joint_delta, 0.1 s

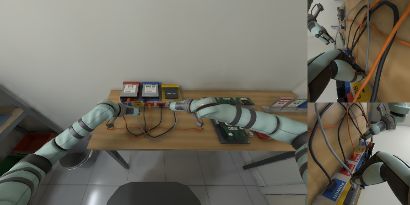R joints 56 61 -57 122 50 -48 -5, 518 -109 916, 72 -4 -69, 6 100 0, 0, tips 12 30 106, 14 42 105, 6 37 57. L joints 35 41 -32 111 71 -62 -41, 519 100 861, 64 -6 -77, 6 100 -2, 0, tips 13 -32 106, 15 -44 106, 5 -37 57. Torso joints 226. Base. Head 0 40. Camera 154 0 1348, 67 0 -74, 0 -100 0

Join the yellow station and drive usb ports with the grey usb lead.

R500500500500500500501500t501510497i501495498m500500500 Lt500489497i501509497m500500500 B500500500
